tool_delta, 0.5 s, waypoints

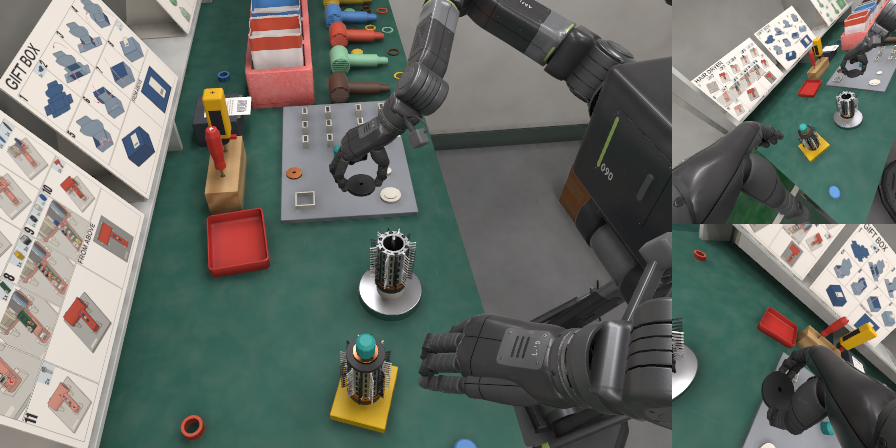R 26 708 755, 0 100 0, -100 0 -6, 50, tips 15 15 124, 24 80 125, 6 79 125, -10 42 56, -22 42 51. L 144 506 250, 8 98 16, 89 0 -45, 96, tips 15 12 123, 21 -106 124, 4 -106 125, -13 -107 122, -28 -104 102. Base. Camera 840, -3 74 67, 100 3 0

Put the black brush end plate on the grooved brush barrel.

R659476416500500500485t501521496i499490498m500489497r500500501l500500500 L499501500500500500500 B500500500
